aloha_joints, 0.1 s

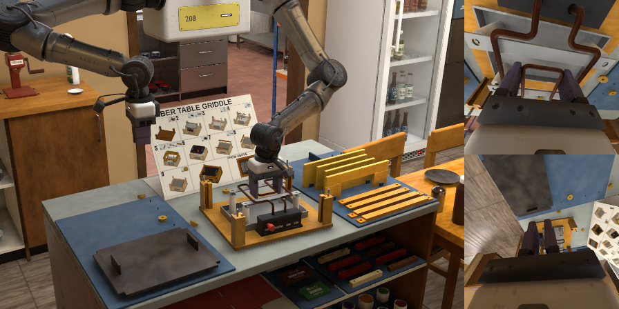R joints 66 74 -96 129 66 -73 -25, 341 -339 334, 0 -1 -100, -99 10 -1, 13. L joints 38 19 -88 88 40 -75 -111, 361 34 102, 0 0 -100, -11 -99 0, 66. Torso joints 653. Base. Camera 1614 -820 846, -80 47 -38, 51 86 0
[0.659, 0.330, -1.538, 1.534, 0.699, -1.306, -1.935, 0.70, 1.155, 1.299, -1.667, 2.260, 1.146, -1.272, -0.434, 0.13, 0.653, 0.000, 0.000, 0.000]

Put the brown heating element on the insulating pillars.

[0.653, 0.324, -1.541, 1.514, 0.694, -1.293, -1.941, 0.59, 1.155, 1.298, -1.667, 2.260, 1.146, -1.272, -0.434, 0.14, 0.653, 0.000, 0.000, 0.000]
